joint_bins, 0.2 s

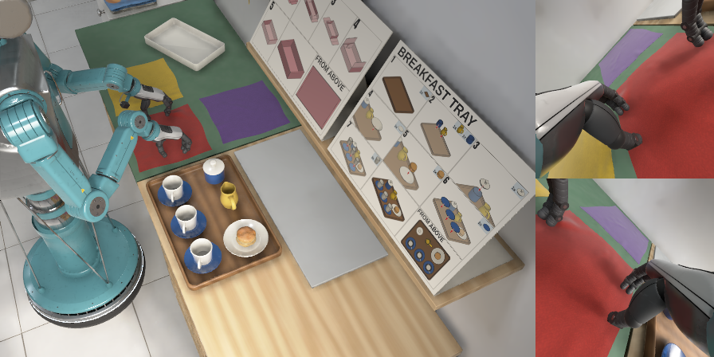R joints 15 14 -37 115 -8 -84 41, 434 -105 23, 0 0 -100, 100 -2 0, 50, tips 15 15 124, 21 79 126, 4 79 126. L joints 17 12 -39 112 -8 -84 40, 438 86 22, 0 0 -100, -100 2 0, 50, tips 15 -14 125, 21 -79 126, 4 -80 125. Torso joints 311. Base. Camera 196 -1375 1392, 26 58 -77, 90 -43 -1

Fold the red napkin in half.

127 128 127 126 126 131 129 131 128 128 128 128 128 128 128 128 128 125 129 127 128 124 133 131 134 128 128 128 128 128 128 128 128 128 128 128 128 128
